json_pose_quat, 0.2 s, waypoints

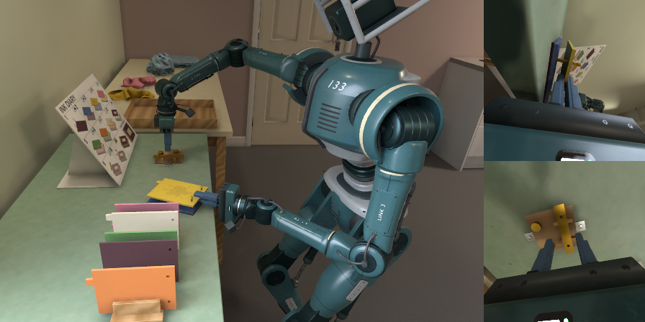R 492 -402 63, 1 0 -100, 15 99 0, 40. L 430 -90 30, 84 -55 0, 0 0 100, 4. Base. Camera 572 801 604, -26 -86 -45, -96 26 5
{"right": {"position": [0.492, -0.402, 0.063], "rotation": [0.005, 0.073, 0.997, 0.001], "gripper": 0.040}, "left": {"position": [0.430, -0.090, 0.030], "rotation": [0.623, 0.622, 0.337, 0.334], "gripper": 0.004}, "base": [0.000, 0.000, 0.000]}

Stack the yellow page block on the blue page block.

{"left": {"position": [0.430, -0.090, 0.027], "gripper": 0.019}}
